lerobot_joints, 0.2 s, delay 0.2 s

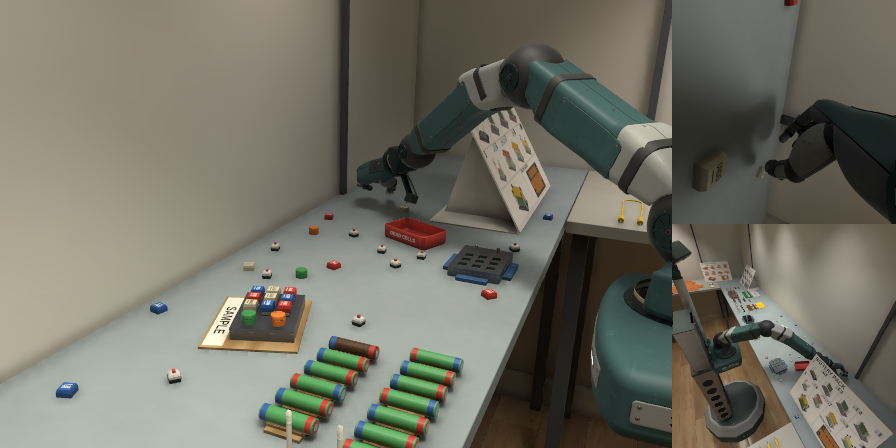R joints 40 58 67 -8 -67, 665 -548 33, 10 -82 -57, 99 12 0, 20, tips 15 22 124, 16 71 125, 7 43 74. Torso joints 508. Base. Camera 163 833 426, 39 -87 -31, -91 -41 1
{"j1.pos": 40.4, "j2.pos": 58.4, "j3.pos": 66.7, "j4.pos": -8.1, "j5.pos": -67.5, "grip.pos": 21, "thumb_x.pos": 15.2, "thumb_y.pos": 22.4, "thumb_z.pos": 124.1, "index_x.pos": 15.6, "index_y.pos": 71.3, "index_z.pos": 125.3, "middle_x.pos": 6.5, "middle_y.pos": 43.3, "middle_z.pos": 74.4, "t1.pos": 508.2, "forward.pos": 0.0, "left.pos": 0.0, "turn_left.pos": 0.0}

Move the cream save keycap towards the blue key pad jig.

{"j1.pos": 43.6, "j2.pos": 69.5, "j3.pos": 47.9, "j4.pos": -1.0, "j5.pos": -67.7, "grip.pos": 21, "thumb_x.pos": 15.4, "thumb_y.pos": 22.1, "thumb_z.pos": 124.1, "index_x.pos": 15.6, "index_y.pos": 71.4, "index_z.pos": 125.3, "middle_x.pos": 6.5, "middle_y.pos": 43.3, "middle_z.pos": 74.5, "t1.pos": 508.3, "forward.pos": 0.0, "left.pos": 0.0, "turn_left.pos": 0.0}
